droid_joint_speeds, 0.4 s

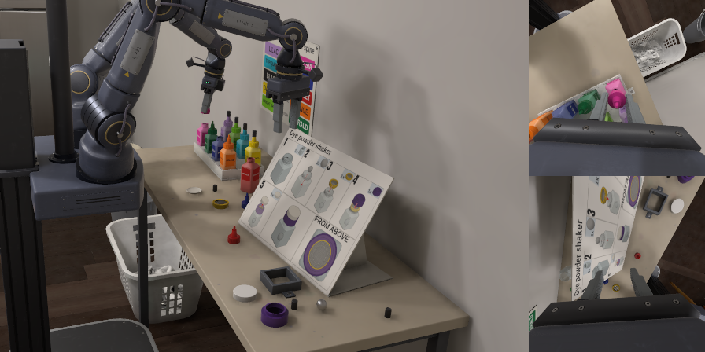R joints -14 21 -40 77 -5 78 43, 460 -402 1152, 0 0 -100, -91 -40 0, 49. L joints -25 44 -48 86 4 65 134, 486 302 1009, -16 10 -98, 51 86 0, 31. Torso joints 583. Base. Camera -195 -1739 1582, 39 85 -36, 92 -39 6

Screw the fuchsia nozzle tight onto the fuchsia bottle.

[0.00, 0.00, 0.00, 0.00, 0.00, 0.00, 0.00, 0.56, 0.06, 0.10, 0.05, 0.06, 0.05, -0.16, -0.01, 1.00, 0.000, 0.000, 0.000, 0.000]
